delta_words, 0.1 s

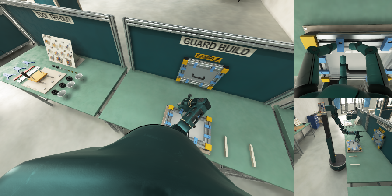R 300 759 340, 0 100 1, 63 1 -77, 37, tips 0 -27 152, 23 13 152, -23 13 152. Base. Camera 842, 0 85 53, 100 0 0

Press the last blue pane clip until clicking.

R right 13 down 2 near 2 tipaway 0 open 1t500501500i500500500m500500500 B500500500
